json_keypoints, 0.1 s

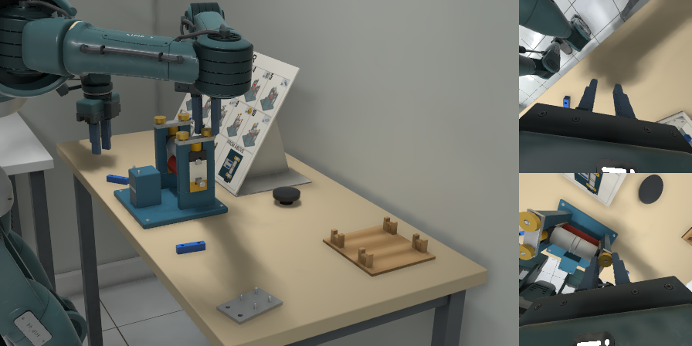R 391 -141 174, 0 -1 -100, 69 -73 1, 24. L 275 207 49, -1 0 -100, 77 64 -1, 30. Base. Camera -147 -1340 576, 45 82 -35, 88 -48 1
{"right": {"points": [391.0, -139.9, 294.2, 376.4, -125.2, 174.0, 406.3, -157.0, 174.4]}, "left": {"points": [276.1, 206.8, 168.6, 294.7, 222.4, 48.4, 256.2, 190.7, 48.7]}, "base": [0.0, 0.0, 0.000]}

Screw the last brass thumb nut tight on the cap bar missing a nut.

{"right": {"points": [390.4, -140.8, 294.4, 383.3, -127.2, 174.2, 399.2, -155.8, 174.5]}, "left": {"points": [276.2, 207.0, 168.8, 294.8, 222.6, 48.7, 256.4, 190.8, 49.0]}}
